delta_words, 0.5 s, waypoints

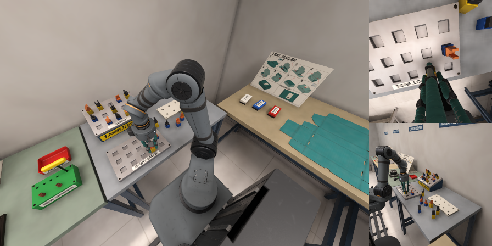R -183 608 349, -1 100 0, 34 0 94, 33. Base. Camera 652, 0 75 66, 100 0 0

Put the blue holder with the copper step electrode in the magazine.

R up 18 away 1 tipaway 0 open 5
